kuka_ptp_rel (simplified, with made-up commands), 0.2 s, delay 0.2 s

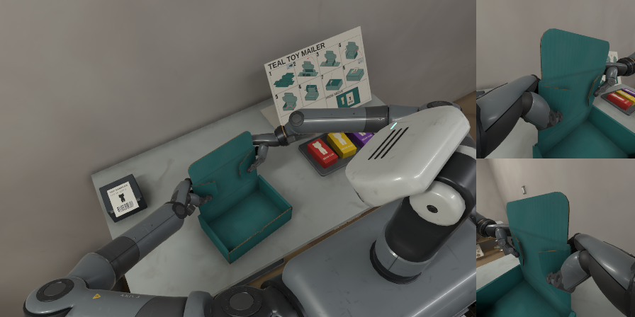R joints 48 54 -64 91 127 -25 -15, 576 -39 165, -24 68 -69, 85 49 18, 6, tips 18 28 123, 24 55 122, 6 46 124, -14 43 56. L joints 61 71 -92 110 128 6 2, 548 105 160, -3 -72 -69, -97 18 -14, 6, tips 17 -36 123, 25 -62 125, 6 -55 123, -14 -43 56. Torso joints 749. Base. Camera -31 251 1074, 56 -25 -79, -48 -87 -7

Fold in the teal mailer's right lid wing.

R: PTP_REL {A1 -0.01, A2 -0.04, A3 -0.02, A4 0.01, A5 -0.03, A6 0.05, A7 0.01}
R: GRIP(17.3)
R: SET_thumb({thumb_x -0.7, thumb_y -4.3, thumb_z 0.0})
R: SET_index({index_x 1.1, index_y 5.4, index_z 0.9})
R: SET_middle({middle_x 0.0, middle_y 7.2, middle_z 0.1})
R: SET_ring({ring_x -0.1, ring_y -0.8, ring_z 1.9})
L: PTP_REL {A1 0.08, A2 -0.02, A3 -0.09, A4 0.02, A5 0.06, A6 0.06, A7 -0.04}
L: GRIP(17.2)
L: SET_thumb({thumb_x 0.8, thumb_y 5.3, thumb_z 0.0})
L: SET_index({index_x 1.1, index_y -4.4, index_z 0.1})
L: SET_middle({middle_x 0.0, middle_y -8.2, middle_z 1.2})
L: SET_ring({ring_x 0.0, ring_y 1.0, ring_z 2.1})
